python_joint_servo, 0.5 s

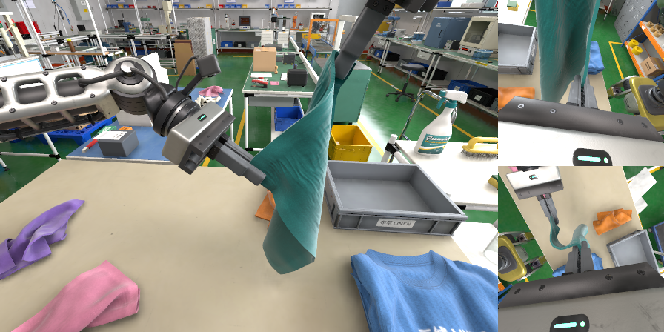R joints 127 32 -90 85 -57 90 -20, 445 -76 484, 17 33 -93, 97 -20 10, 3. L joints 98 48 -90 105 -37 55 -58, 397 24 344, -18 -83 -52, -98 20 0, 3. Torso joints 451. Base. Head 6 34. Camera 128 9 542, 82 8 -57, 10 -100 0
right.servo_j([2.217, 0.558, -1.566, 1.485, -1.002, 1.568, -0.346])
right.gripper.move(0.003)
left.servo_j([1.702, 0.835, -1.576, 1.837, -0.646, 0.958, -1.015])
left.gripper.move(0.003)
torso.move(0.451)
base.move(0.000, 0.000, 0.000)
head.move(0.098, 0.602)

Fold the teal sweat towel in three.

right.servo_j([2.279, 0.638, -1.573, 1.621, -0.970, 1.659, -0.362])
right.gripper.move(0.000)
left.servo_j([2.018, 0.845, -1.642, 1.944, -0.809, 1.092, -0.639])
left.gripper.move(0.001)
torso.move(0.452)
